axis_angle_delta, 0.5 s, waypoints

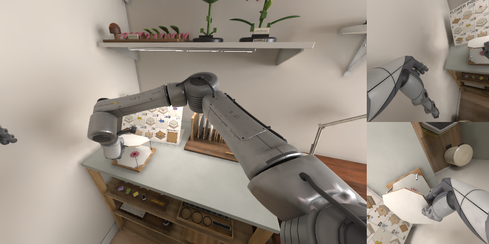R 699 6 151, 89 -21 -39, -33 30 -90, 2, tips 17 40 134, 26 58 135, 7 58 134, -11 47 60. L 602 300 305, 0 0 -100, -100 0 0, 104, tips 9 10 133, 25 -112 135, 6 -113 135, -11 -113 131. Base. Head -27 30. Camera 137 -39 557, 77 -39 -51, -45 -89 0

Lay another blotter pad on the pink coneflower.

right position: -0.1 0.0 -4.2; rotation: -0.89 -0.40 0.23 1.7; gripper: 0.0; thumb: -0.5 1.3 -0.5; index: -0.1 -0.5 -0.2; middle: -0.1 -0.4 -0.1; ring: 0.0 0.0 0.0
left position: 0.0 0.0 0.0; rotation: 0.99 0.11 -0.05 0.1
base: 0.0 0.0 0.0
